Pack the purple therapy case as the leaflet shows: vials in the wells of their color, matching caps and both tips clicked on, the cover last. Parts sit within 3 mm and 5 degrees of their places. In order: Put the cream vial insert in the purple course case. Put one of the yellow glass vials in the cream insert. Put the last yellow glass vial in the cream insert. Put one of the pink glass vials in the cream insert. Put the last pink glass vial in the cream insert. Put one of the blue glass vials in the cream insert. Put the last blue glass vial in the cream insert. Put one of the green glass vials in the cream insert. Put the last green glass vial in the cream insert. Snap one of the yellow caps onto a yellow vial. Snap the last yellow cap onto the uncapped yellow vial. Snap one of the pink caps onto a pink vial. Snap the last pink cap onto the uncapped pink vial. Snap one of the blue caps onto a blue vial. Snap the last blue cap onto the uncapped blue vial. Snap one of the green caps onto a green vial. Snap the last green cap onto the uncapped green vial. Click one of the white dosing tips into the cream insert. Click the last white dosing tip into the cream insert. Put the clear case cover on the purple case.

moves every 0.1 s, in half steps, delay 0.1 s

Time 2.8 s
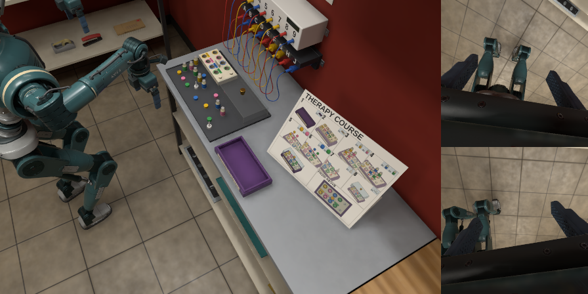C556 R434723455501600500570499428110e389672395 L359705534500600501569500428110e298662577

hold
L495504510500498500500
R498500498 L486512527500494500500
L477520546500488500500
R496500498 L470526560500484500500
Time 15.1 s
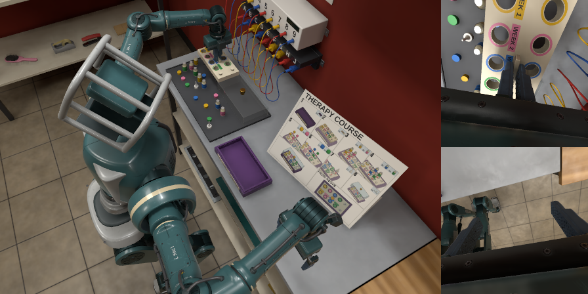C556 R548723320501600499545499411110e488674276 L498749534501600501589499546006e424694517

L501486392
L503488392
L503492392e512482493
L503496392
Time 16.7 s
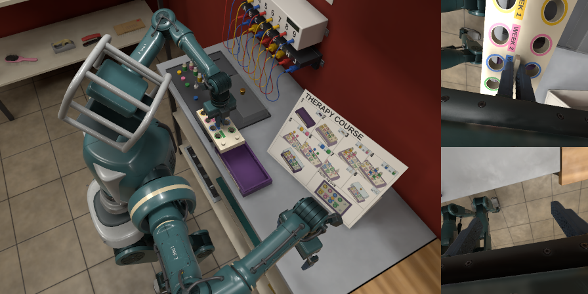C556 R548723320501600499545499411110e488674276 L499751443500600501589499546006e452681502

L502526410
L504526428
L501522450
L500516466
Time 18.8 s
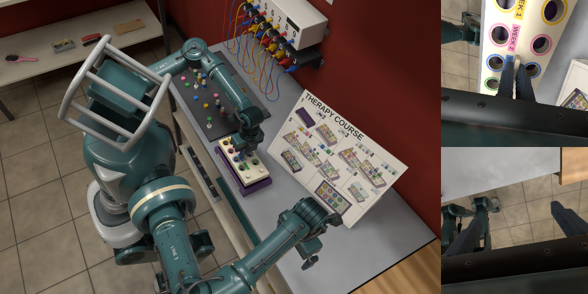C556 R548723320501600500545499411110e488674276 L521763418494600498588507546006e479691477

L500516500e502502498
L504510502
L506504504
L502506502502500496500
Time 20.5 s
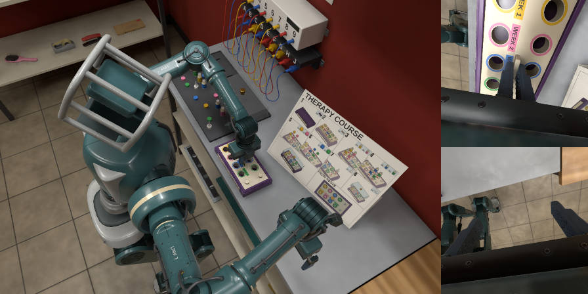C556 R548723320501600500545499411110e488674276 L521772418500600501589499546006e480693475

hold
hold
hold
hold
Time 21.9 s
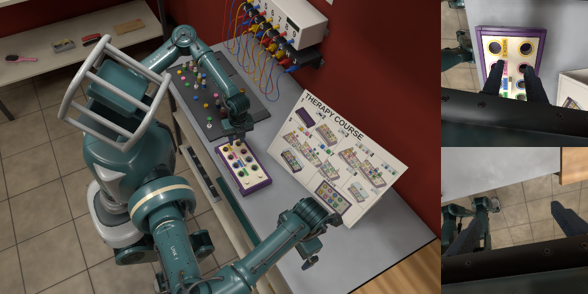C556 R548723320501600500545499411110e488674276 L514761436501600501597499525033e469688490

L460488605500538500500e420498569
L460490605500538500500
L460492603500538502500
L460496605500538502500
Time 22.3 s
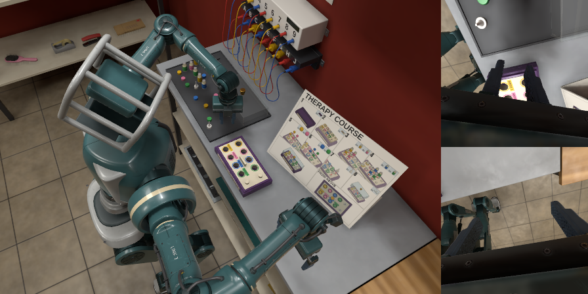C556 R548723320501600500545499411110e488674275 L506759458501600500600499498033e452688505

L458498605500538500500
L458498605500538500500e412514535
L458500605502538502500e418514527
L460502605502538502500e425518521
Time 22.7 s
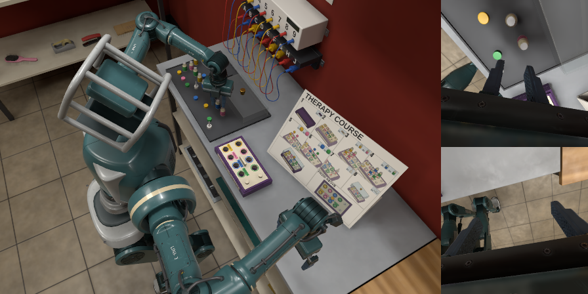C556 R548723320501600500545499411110e488674275 L497758480501600500595499470033e433692515

L460504605500538500500e425520517
L460504605500540500500
L460508603500540500500
L460510603500538500500
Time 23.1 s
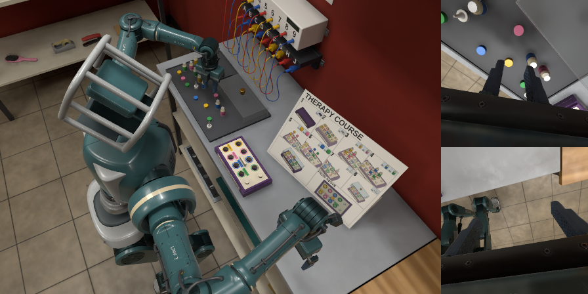C556 R548723320501600500545499411110e488674276 L489759502501600500583499445033e417696519

L460514603502538500500
L460516601502538500500
L465518588500540502500
L470516574500538502500
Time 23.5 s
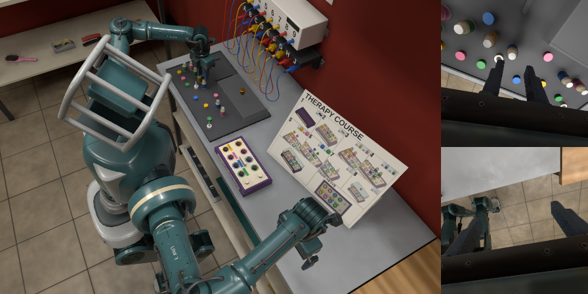C556 R548723320501600500545499411110e488674276 L481762524501600500565499424033e406701519

L479514553502532500500e488500499
L486514535502526500500
L495508516
L498504506500504500500
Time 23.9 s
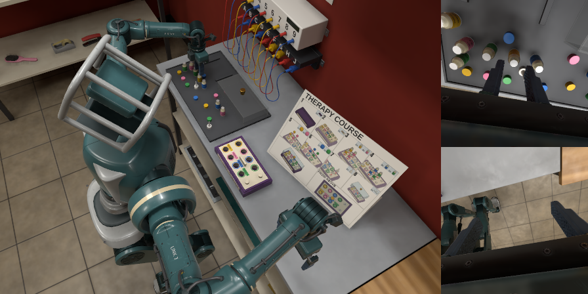C556 R548723320501600500545499411110e488674276 L477765534500600500547500412033e403702519

hold
hold
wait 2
L502514498
L502530498
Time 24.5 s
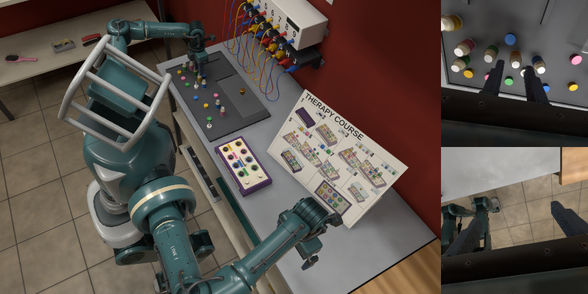C556 R548723320501600500545499411110e488674276 L477765534501600500547500412033e403702519

L500538498500502500500
L500534498500502500494
L500524498
L500514500
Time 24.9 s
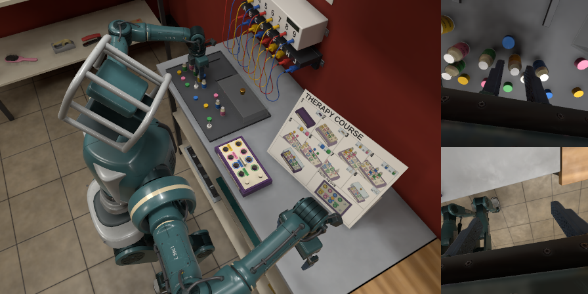C556 R548723320501600500545499411110e488674276 L477771534501600500546500411033e404704519

L500504500500500500494
L500500500
L500500500500500500494
hold
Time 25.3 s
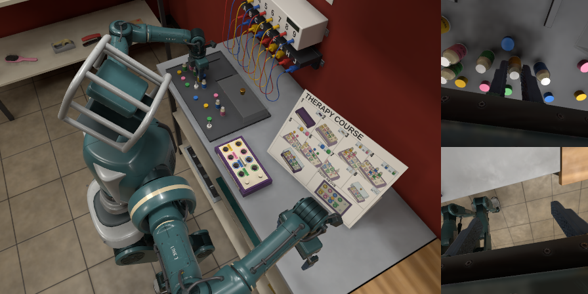C556 R548723320501600500545499411110e488674276 L477773534500600500546500411022e404704519

L500500500500500500494
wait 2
L500484500
L502466500
L504446494
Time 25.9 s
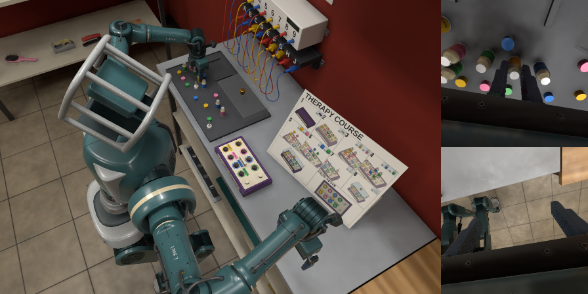C556 R548723320501600500545499411110e488674276 L477772534500600500546500411021e404704519

L507434484
L519436457
L534444428500500500500
L541458409e534476500
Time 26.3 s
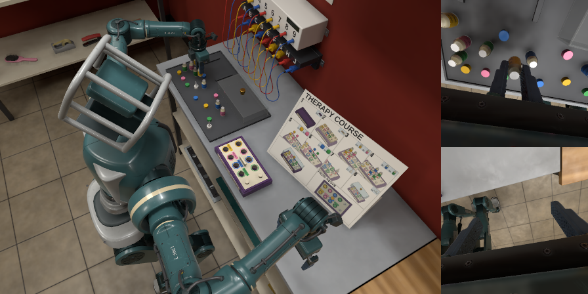C556 R548723320501600500545499411110e488674276 L479760530501600500546500411021e404701519

L542470403e540470498
L542482401
L544486401
L544490401
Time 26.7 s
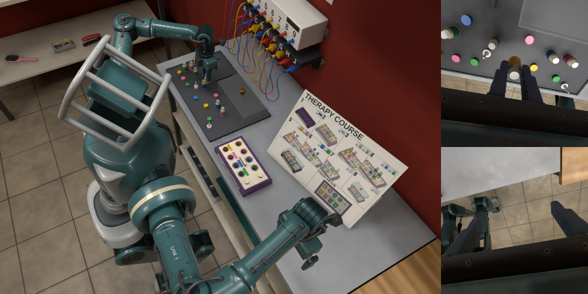C556 R548723320501600500545499411110e488674276 L487753510500600501546501411021e412696519

L544492401
L544496399
L544498399e575476479
L544502399e579476473
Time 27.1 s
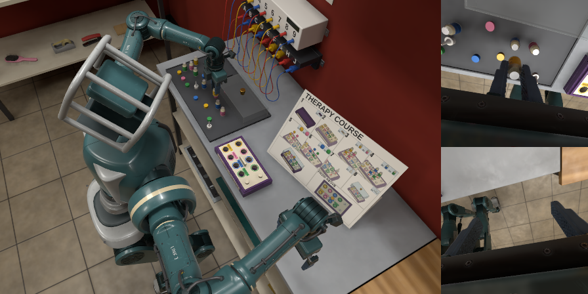C556 R548723320501600499545499411110e488674276 L496751488500600501546501411021e427692517

L544504401e578482469
L546508401e582488463
L546510401e585492455
L544512401e581496451
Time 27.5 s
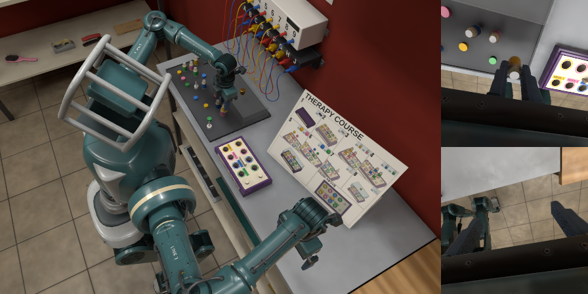C556 R548723320501600499545499411110e488674276 L506752467500600501546501411021e444688510

L542516405e577500447
L537520416
L530520432
L521518451
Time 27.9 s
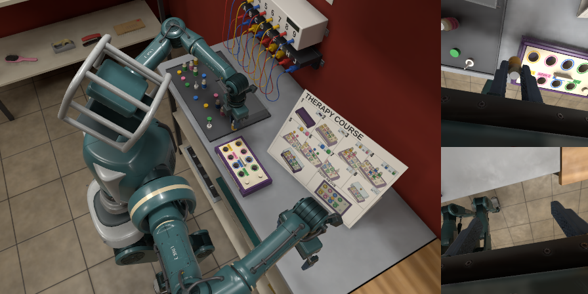C556 R548723320501600499545499411110e488674276 L514756447500600501546501411021e461688499

L514514467
L507510484
hold
hold
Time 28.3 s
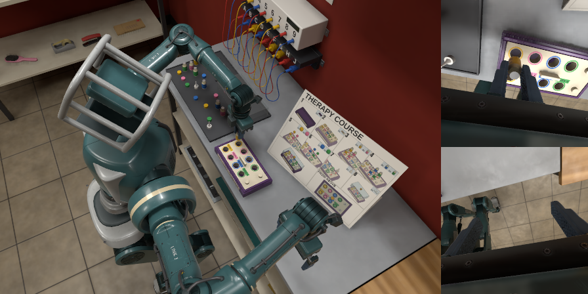C556 R548723320501600500545499411110e488674276 L518759439500600500546500411021e467690493

hold
L502514500
L502530500
L502534500
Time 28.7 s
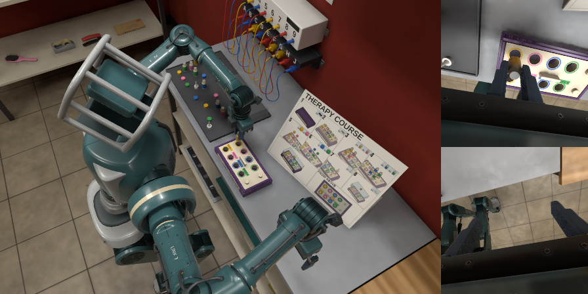C556 R548723320501600500545499411110e488674275 L518761439500600500546500411021e467690493

L502528500
L500524500
L500522500
L500524500
